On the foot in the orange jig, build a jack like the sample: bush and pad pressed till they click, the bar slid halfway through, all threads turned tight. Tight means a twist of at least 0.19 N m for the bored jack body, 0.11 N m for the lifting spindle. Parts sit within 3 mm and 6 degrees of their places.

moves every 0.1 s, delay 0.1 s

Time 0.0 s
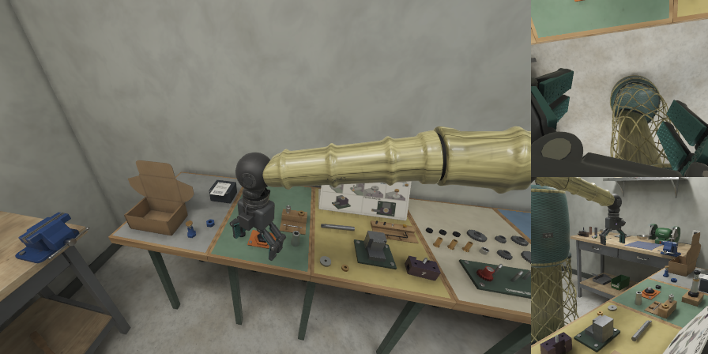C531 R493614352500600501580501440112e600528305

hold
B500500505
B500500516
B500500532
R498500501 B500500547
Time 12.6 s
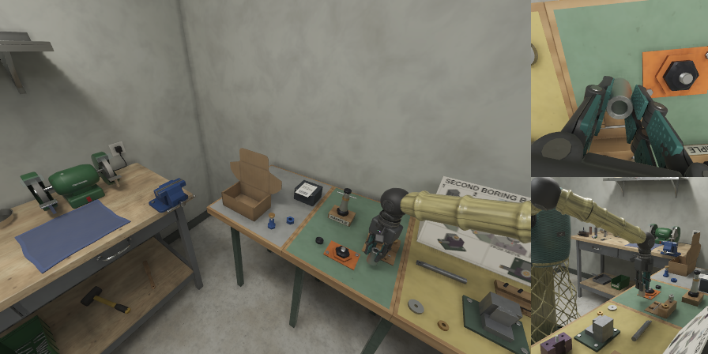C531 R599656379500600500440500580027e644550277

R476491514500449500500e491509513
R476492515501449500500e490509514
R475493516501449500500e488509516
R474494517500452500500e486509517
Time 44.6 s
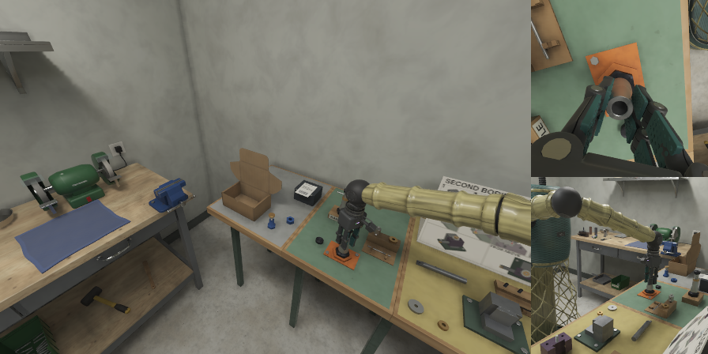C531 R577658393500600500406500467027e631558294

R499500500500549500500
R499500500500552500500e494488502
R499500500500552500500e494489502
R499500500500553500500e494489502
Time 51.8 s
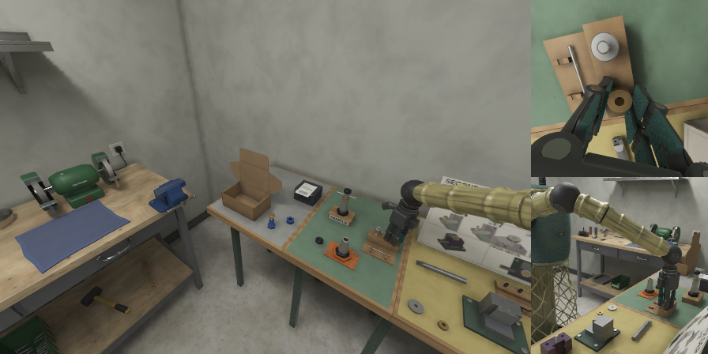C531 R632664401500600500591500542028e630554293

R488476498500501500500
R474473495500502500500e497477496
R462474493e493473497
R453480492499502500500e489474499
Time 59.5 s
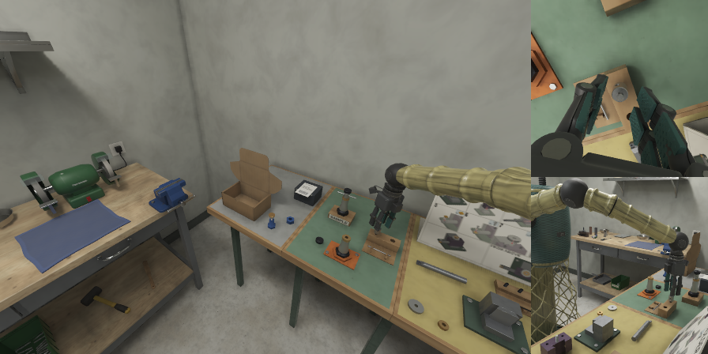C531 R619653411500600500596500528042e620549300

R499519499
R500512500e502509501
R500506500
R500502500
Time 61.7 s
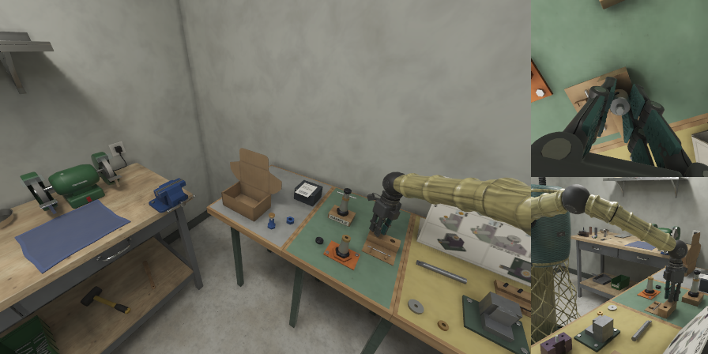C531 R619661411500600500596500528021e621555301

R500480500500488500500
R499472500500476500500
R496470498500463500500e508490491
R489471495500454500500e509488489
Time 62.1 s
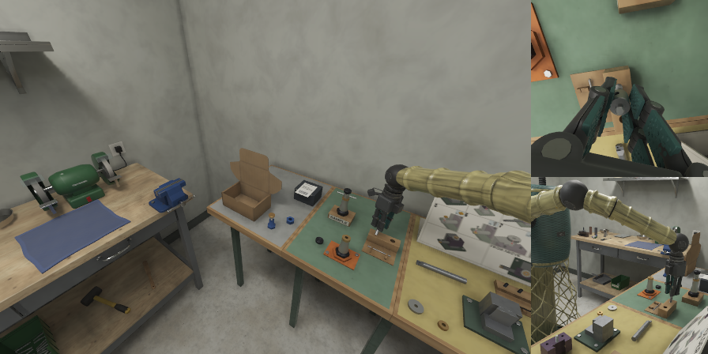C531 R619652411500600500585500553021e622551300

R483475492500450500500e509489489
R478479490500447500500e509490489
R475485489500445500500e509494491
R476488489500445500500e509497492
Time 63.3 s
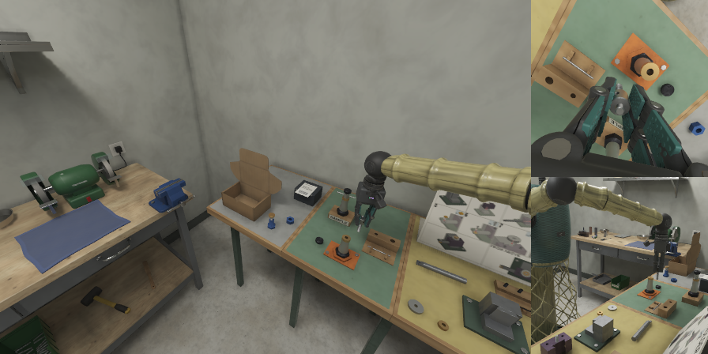C531 R589635398500600500402500518021e631546290

R471496486499459500500
R479499490499473501500
R487501495500485501500
hold
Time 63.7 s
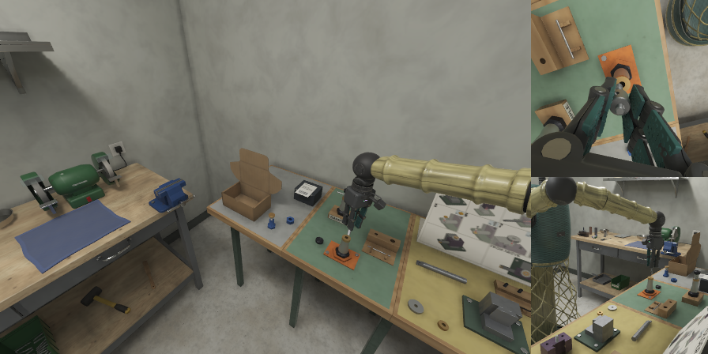C531 R578633393500600500406500465021e632546289

R498500500500499500500
hold
R500500499
R501502499
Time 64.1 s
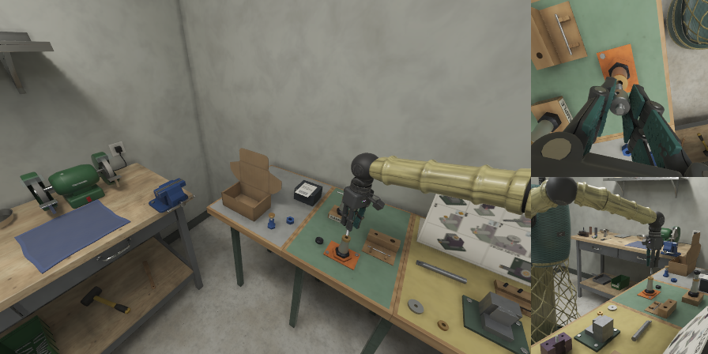C531 R577634393500600500407500463021e631546290

R500507500500501500500
R500513500
R500517500e501511503
R500517500e501512503
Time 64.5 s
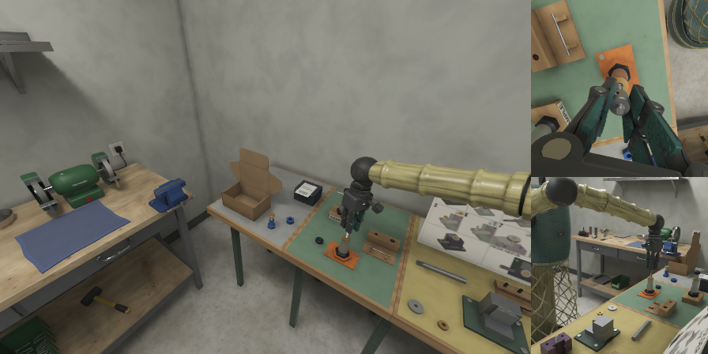C531 R577638393500600500407500464021e631547290

R500517500e500510503
R500516500e500509503
R500513500
R500507500500506500500
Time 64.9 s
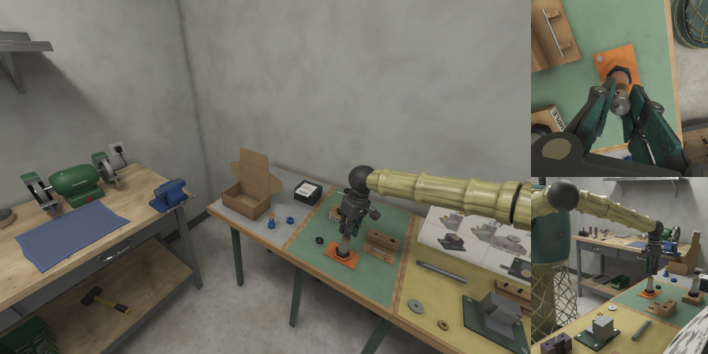C531 R577645393500600500407500464021e632552291

R500502500500515500500
R500502500500528500500e497496502
R500502500500541500500
R500502500500549500500e489479503
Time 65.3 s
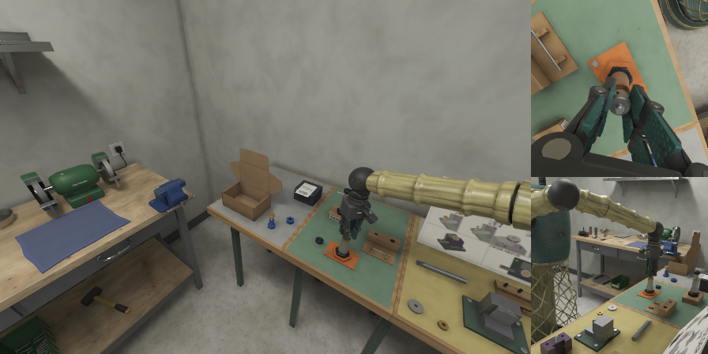C531 R577646393500600500400500494021e631551292

R499502500500552500500e483473506
R500502500500552499500
R500502500500553500500
R500502500500553500500e489486503
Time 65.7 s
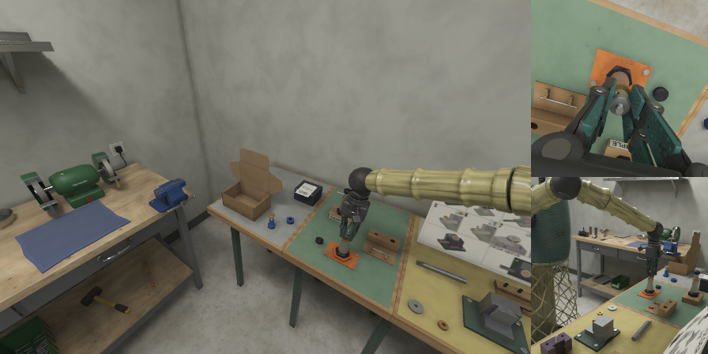C531 R578646393500600500425500566021e626541293

R500502500500553500500
R500502500500553500500
R500502500500553500500e485483504
R500502500500554500500
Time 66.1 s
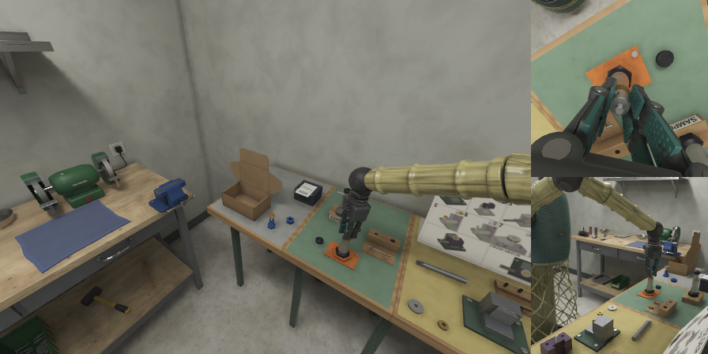C531 R577646393500600501495499600021e620534294

R500502499500555500500e482483505
R500502499500556500500
R500502500500555500500
R499502500500555500500e476483506
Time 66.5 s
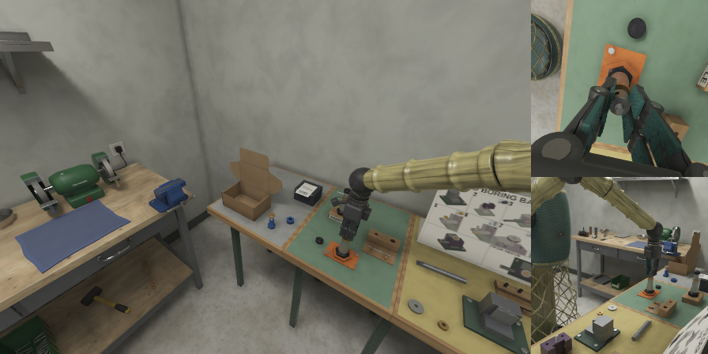C531 R577646392500600501570500571021e613526296

R499502500500555500500
R500502500500554500500
R500501500500550500500e473485506
R499501500500547500500e481490504
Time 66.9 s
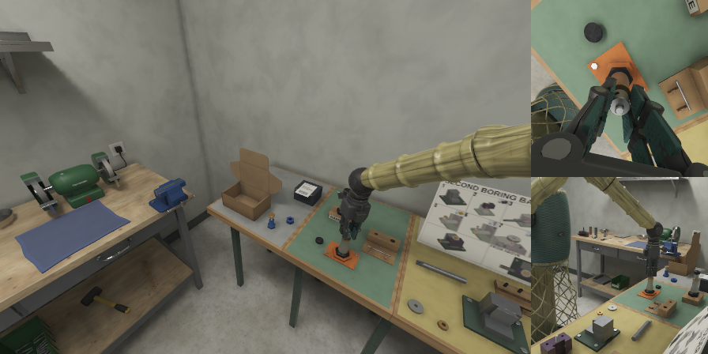C531 R577646393500600501600500497021e601518298

R500501500500549500500
R499501500500552500500e472489506
R498501500500554500500
R499501500500555500500
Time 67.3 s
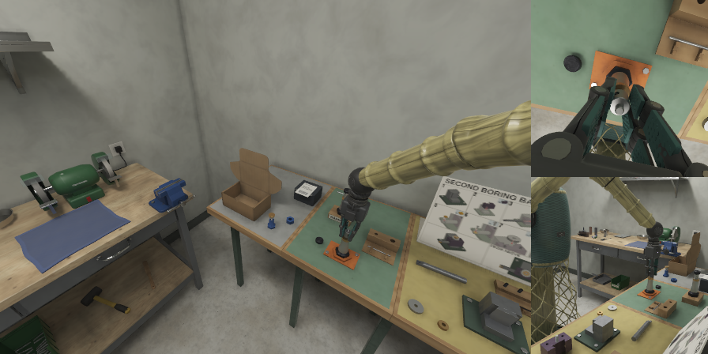C531 R577646393500600500571500429021e591513300

R500501500500555500500e466491507
R499501500500554500500
R499501500500545500500e479496504
R499501500500532500500e497501501
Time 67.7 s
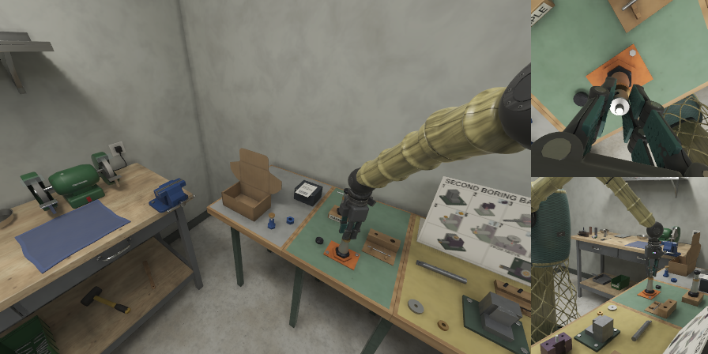C531 R577646392500600500498500400021e577509303

R499501500500518500500e505502500
hold
R499501500500501500500
hold
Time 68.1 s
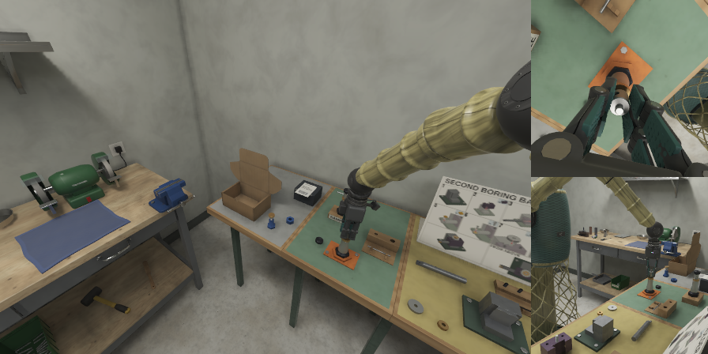C531 R577646393500600500475500403021e576509303

R499501500500499500514
R500501500
hold
hold
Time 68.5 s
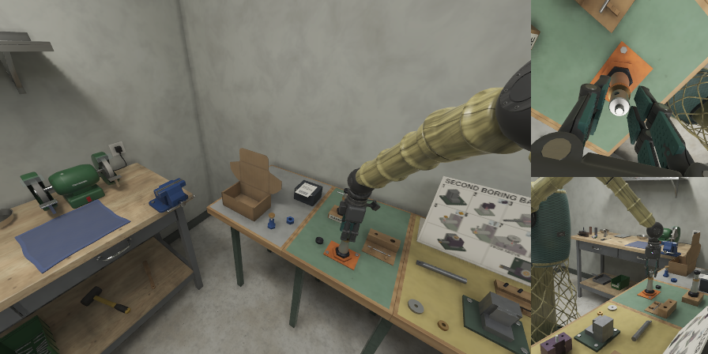C531 R577647392500600500475500403035e576509303

hold
R500500500500493500500
R500500500500483500500
R500500500500468500500
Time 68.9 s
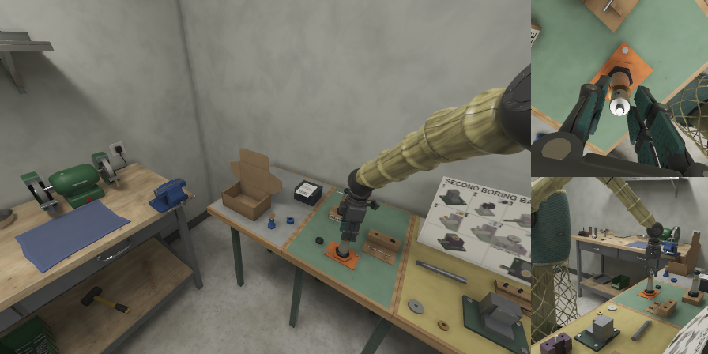C531 R577647393500600500482500402035e577509303

R500500499500454500500e531508495
R500500499500447500500
R500500500500445500500
R499500500500445500500e534515494
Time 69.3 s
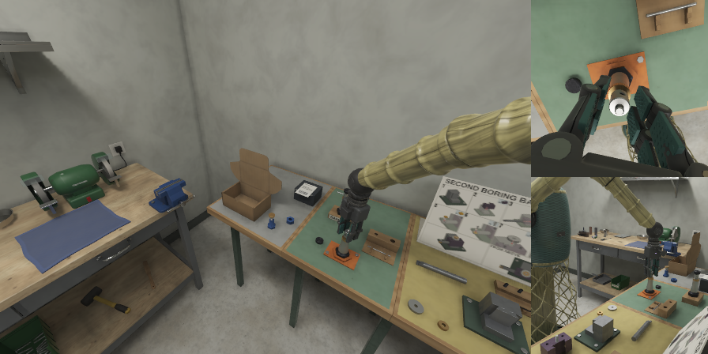C531 R577647392501600500549500413035e588512301

R499499500500445500500
R501500500499445500500
R500500500499445500500e530520495
R499500500500444500500
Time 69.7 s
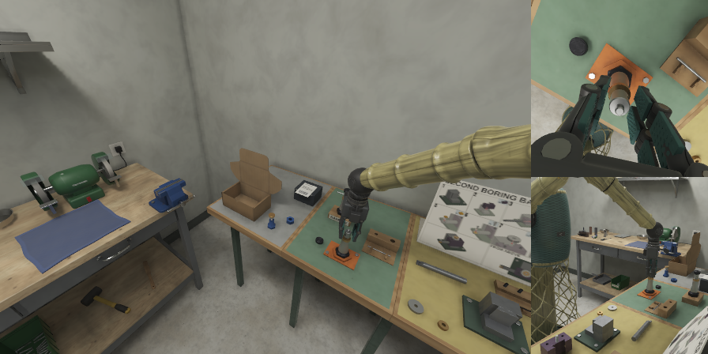C531 R577647393501600500598499479035e601518298

R500500500500445501500
R500500500500445500500e524520495
R500500500500444500500
R500500500500446500500
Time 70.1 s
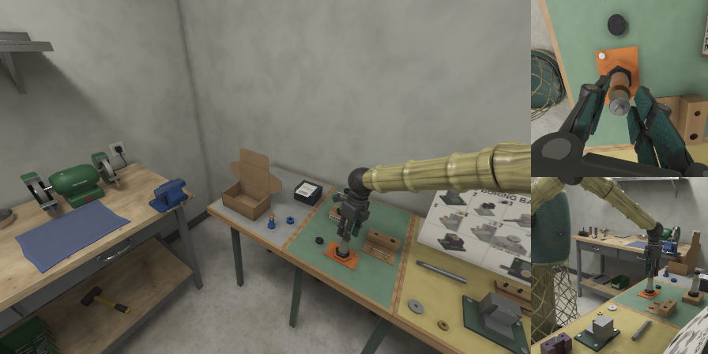C531 R577646393500600500581499559035e613527296

R499500500500447500500e518519496
R499500499500447500500
R500500500500447500500e515519497
R501500500500448500500
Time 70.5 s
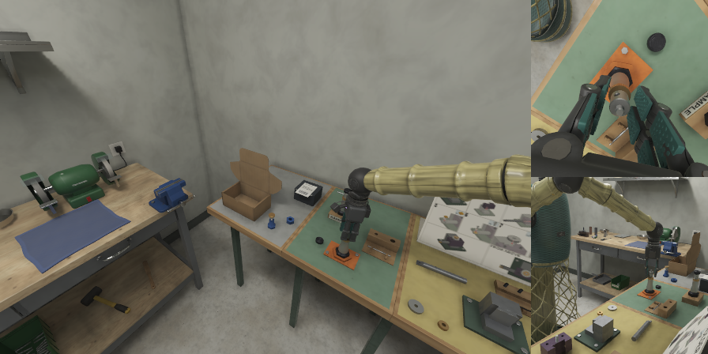C531 R577646392500600500513500599035e621535294

R499501500500447500500e512518498
R499499500500447500500
R500500499500447500500e510516498
R500500500500448500500
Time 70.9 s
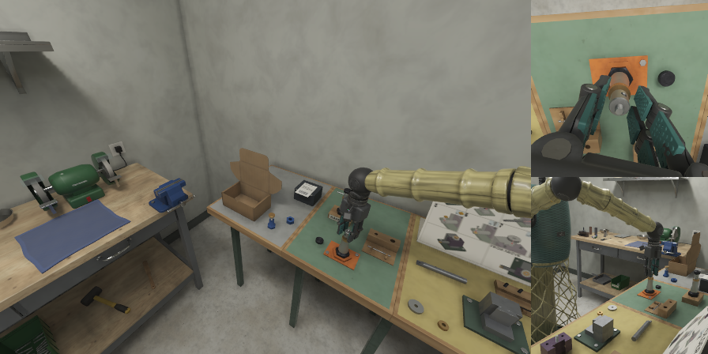C531 R577646392500600500438500579035e626542293

R500501500500448500500e508516499
R500499500500447500500
R500500499499448500500e506513499
R499499500500451500500
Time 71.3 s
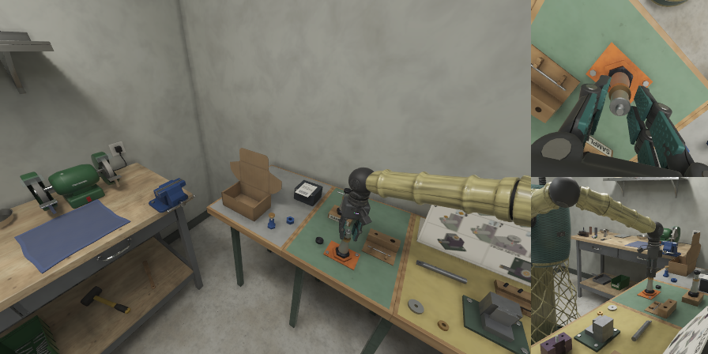C531 R577646392500600500401500511035e630548292

R499500500500461500500e504509499
R499500500500473500500
R500501500500486500500
hold
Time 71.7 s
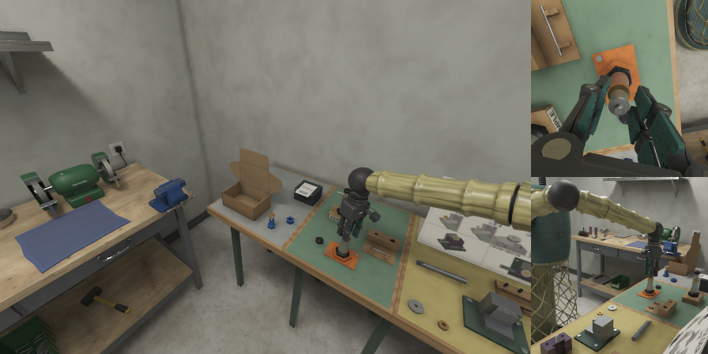C531 R577646392500600500409500460035e631552292

hold
R500499500500500500465
hold
hold
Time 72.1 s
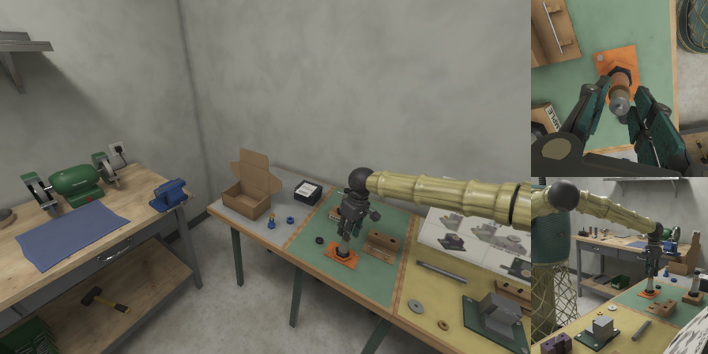C531 R577646392500600500409500458028e632552292

hold
hold
R500500500500507500500
R500500500500517500500e499499501
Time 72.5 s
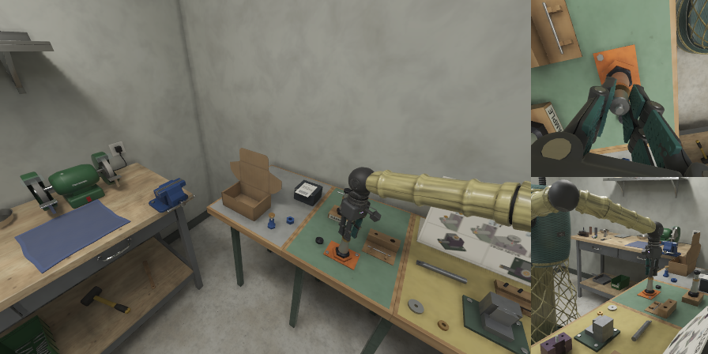C531 R577646392500600500408500460021e632552292

R500500500500530500500
R500500500500542500500e496492501
R499500500500549500500
R499500500500553500500e493487502
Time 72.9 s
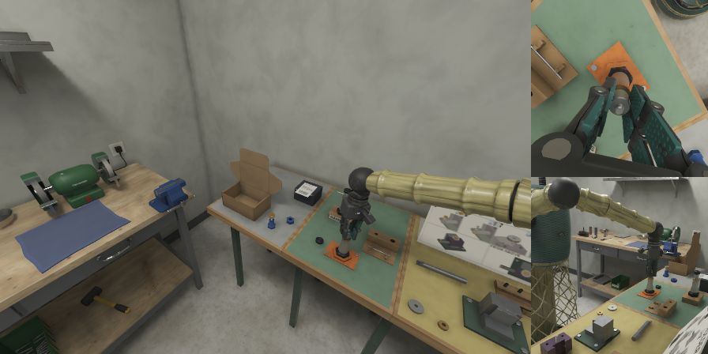C531 R577646393500600500400500510021e631550292

R500500500500553500500
R500500500500553500500e493488502
R500500500500553500500
R500500500500554500500e491486502
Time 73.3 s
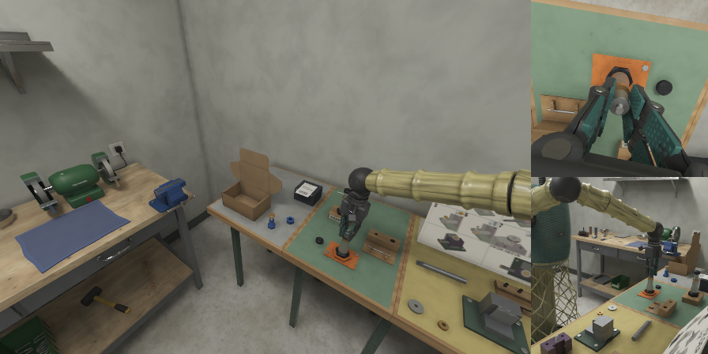C531 R577646393500600500446500584021e626542293

R499501500500553500500
R500501500500553500500e488484503
R500501500500553500500e488484503
R500501500500553499500
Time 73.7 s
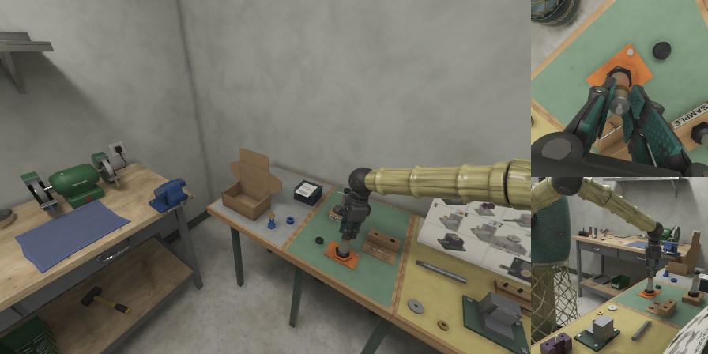C531 R577646393500600500513500599021e623537294

R500501500500553499500e485483503
R500501500500554500500
R500501500500555500500
R500501500500556499500e478480505
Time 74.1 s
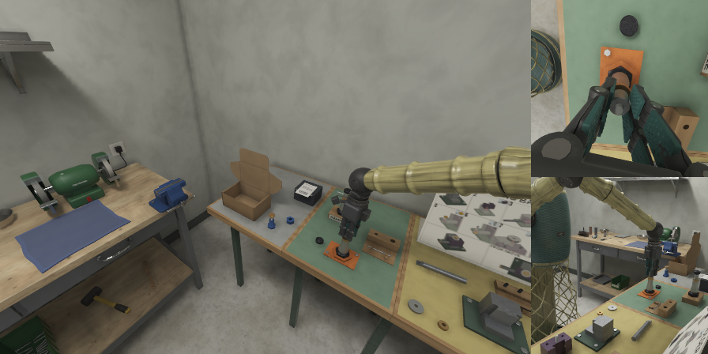C531 R577646393500600500581500559021e616530295

R499501500500555499500
R500501500500556500500
R500501500500556500500e472482506
R499501500500556500500
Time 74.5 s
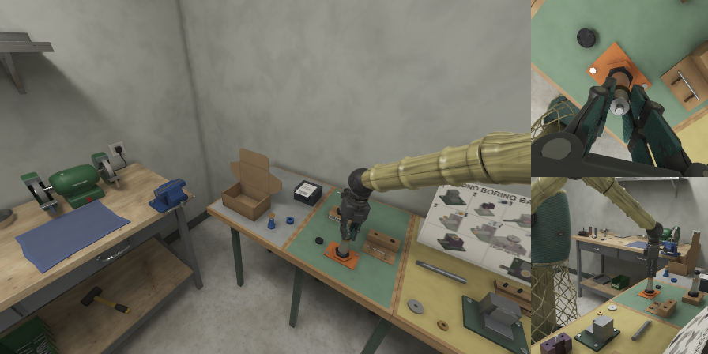C531 R577647393500600501598500478021e606521297

R499501500500555500500e471485506
R499501500499555500500
R499501500499555500500e468487507
R499501500500555499500
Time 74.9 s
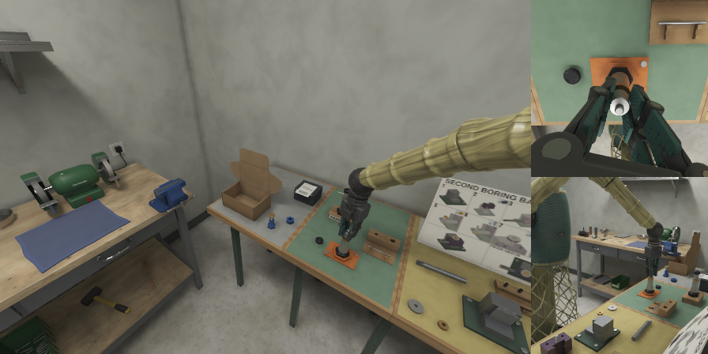C531 R577647393500600500549500413021e593514300

R499501500500552499500e467490506
R499501500500542500500
R499501500500529500500
R499501500500515500500
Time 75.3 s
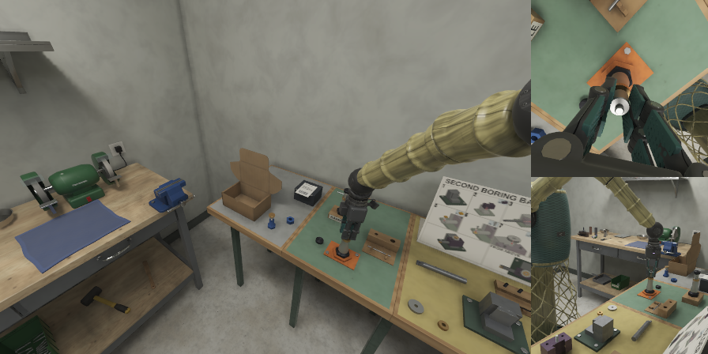C531 R577647393500600500478500403021e578509303

hold
hold
R499501500500499500514
hold
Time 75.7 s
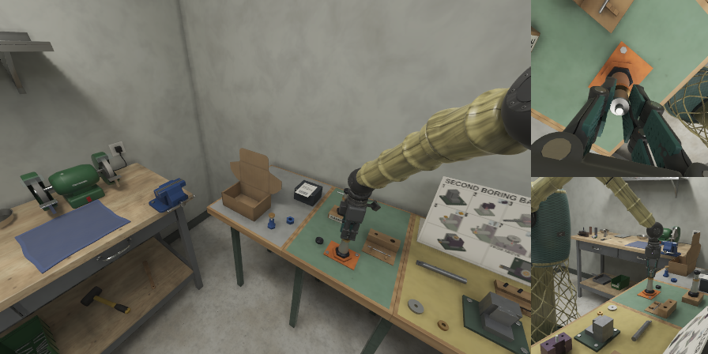C531 R577647392500600500473500404021e577509303

R500501500
hold
R500500500500498500500
R500500500500490500500
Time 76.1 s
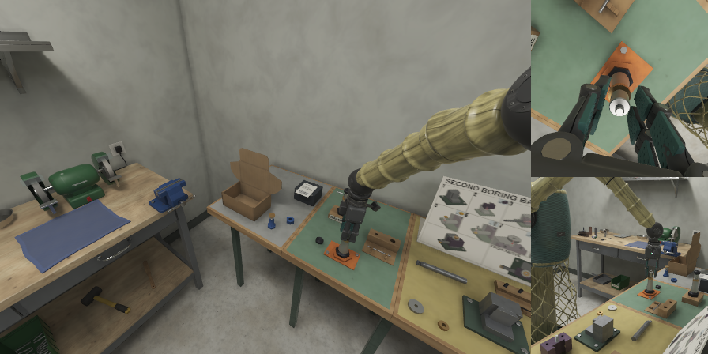C531 R577647392500600500474500403035e578509303

R500500500500479500500
R500499500500463500500e525506496
R500499499500451500500
R500500499500446500500
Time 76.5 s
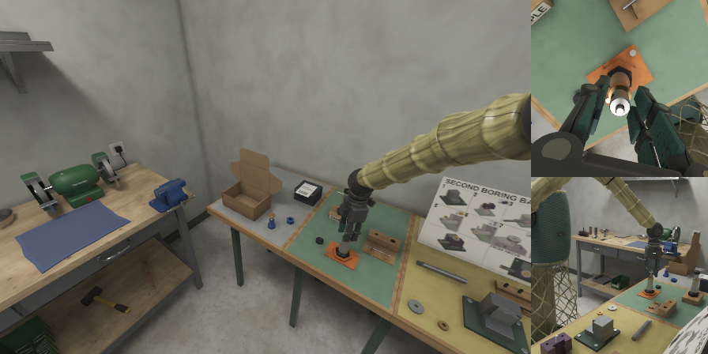C531 R577647392500600500516500401035e584511302

R500500500500445500500e535516494
R500499501500445500500
R500500500500444500500
R500500500500445500500e530518495
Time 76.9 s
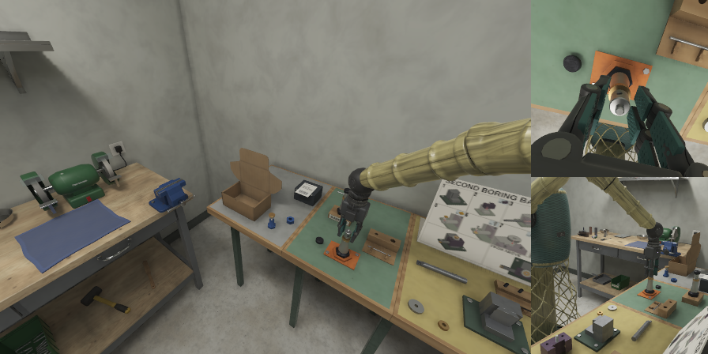C531 R577647392500600501589500455035e601518298

R499500500500445500500
R500500500500445500500
R500500500500445500500e524520495
R499500500500444500500
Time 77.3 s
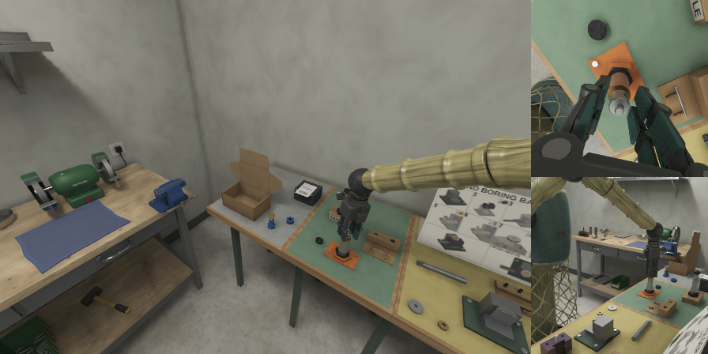C531 R577647392500600501597500526035e609524297

R499500499500445500500e521521496
R500500500500446500500
R500500500500447500500e516519497
R499500500500447500500
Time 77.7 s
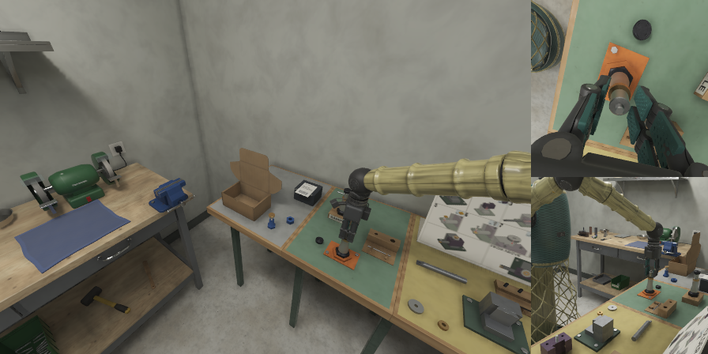C531 R577646393500600500537500593035e620534294

R500500500500447500500e514518497
R500500500500448500500
R500500499500447500500e511516498
R499500500500447500500
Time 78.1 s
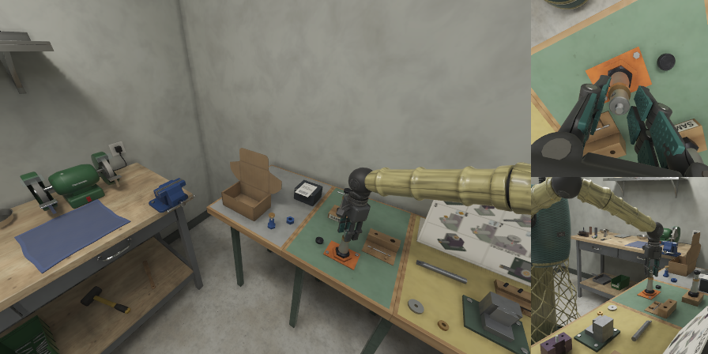C531 R577646393500600500468500595035e625540293

R499500500500448500500e509515498
R499500500500447500500
R500500500500447500500e508515498
R500499500500447500500
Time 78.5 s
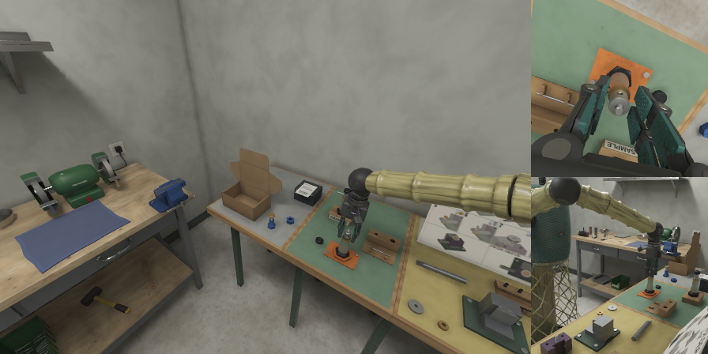C531 R577647393500600500410500543035e628546292

R500501499500448500500e509519498
R499500500500454500500e512528497
R500501500500465500500e509523498
R501500500500477500500
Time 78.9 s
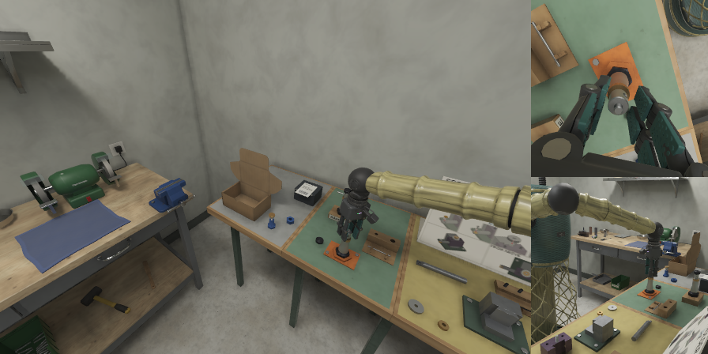C531 R577646392500600500404500472035e633555291

R499499500500489500500
hold
hold
hold
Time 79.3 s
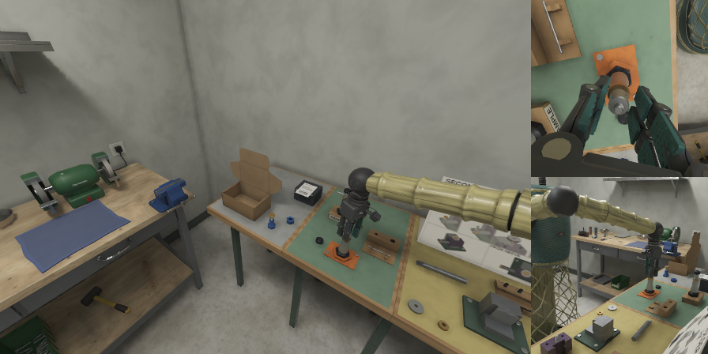C531 R577646392500600500409500458035e634557291

hold
R500499500500500500465
hold
R500500500
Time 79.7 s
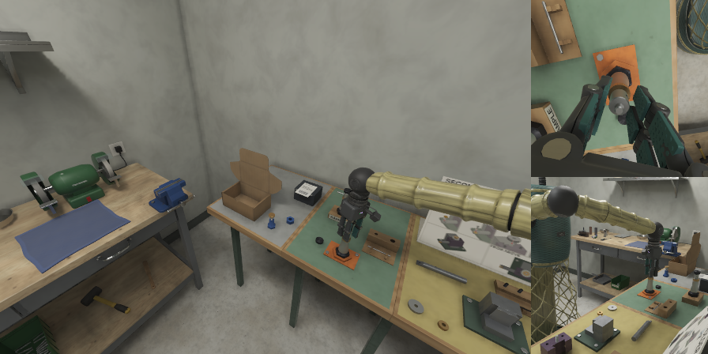C531 R577646392500600500409500458023e634557291

hold
R499500500500502500500
R499501500500510500500
R499501500500520500500
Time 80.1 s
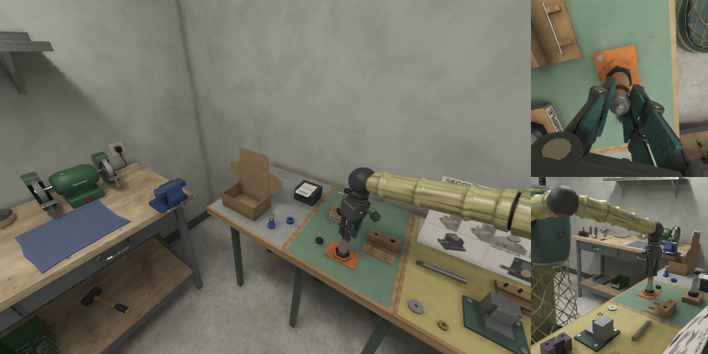C531 R577646393500600500408500461021e633557291

R500501500500534500500
R499501500500546500500
R499501500500550500500e494487502
R499501500500551500500
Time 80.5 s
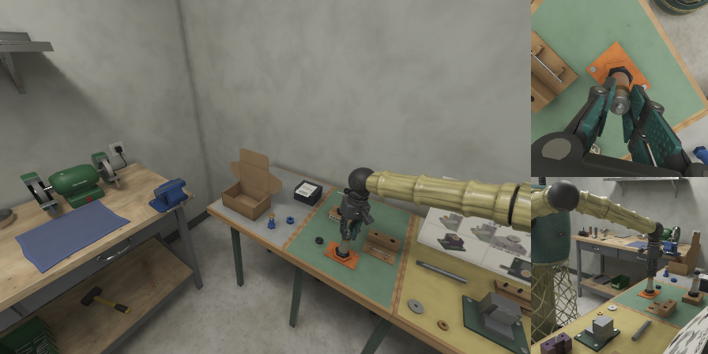C531 R577646393500600500401500516021e632553292

R499501500500551500500e494489502
R499501500500552499500
R499501500500553500500e492488503
R499501500500553500500
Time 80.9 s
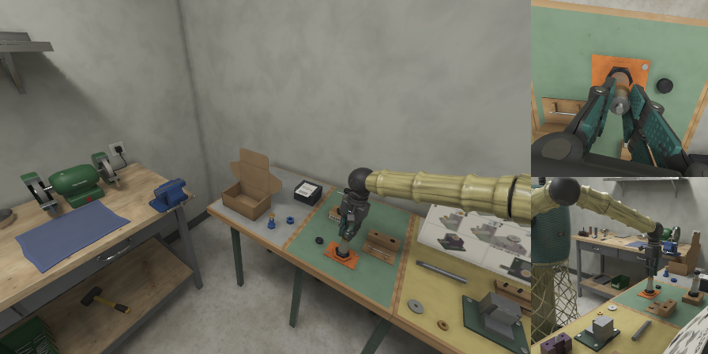C531 R577646393500600500449500586021e628545293

R500501500500553500500e492487502
R499501500500553500500
R500501500500553500500e490486503
R500501500499554500500
